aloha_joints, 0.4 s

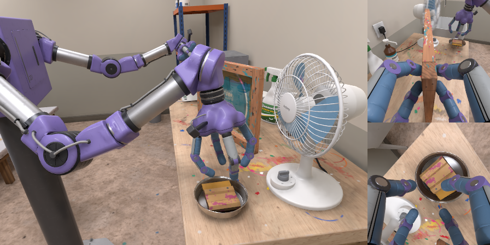R joints 38 32 82 77 -146 -34, 650 -550 127, 14 -19 -97, 14 98 -17, 72, tips 0 -46 179, 46 0 178, 0 46 179, -46 0 178. L joints 62 4 46 108 -111 100, 806 51 290, 13 -93 -34, -67 -33 66, 32, tips 0 26 177, 26 0 176, 1 -25 176, -25 2 176. Camera 409 -1011 485, 24 88 -40, 96 -29 -6
[1.074, 0.063, 0.810, 1.879, -1.939, 1.739, 0.17, 0.000, 0.026, 0.177, 0.026, 0.000, 0.176, 0.001, -0.025, 0.176, -0.025, 0.002, 0.176, 0.662, 0.552, 1.431, 1.335, -2.550, -0.593, 0.37, 0.000, -0.046, 0.179, 0.046, 0.000, 0.178, 0.000, 0.046, 0.179, -0.046, 0.000, 0.178]

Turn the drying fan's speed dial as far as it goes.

[1.073, 0.065, 0.808, 1.880, -1.941, 1.738, 0.09, 0.001, 0.016, 0.172, 0.016, 0.009, 0.170, -0.009, -0.017, 0.172, -0.018, -0.007, 0.173, 0.676, 0.530, 1.376, 1.284, -2.597, -0.617, 0.37, 0.000, -0.046, 0.179, 0.046, -0.001, 0.179, -0.001, 0.045, 0.179, -0.046, 0.001, 0.178]
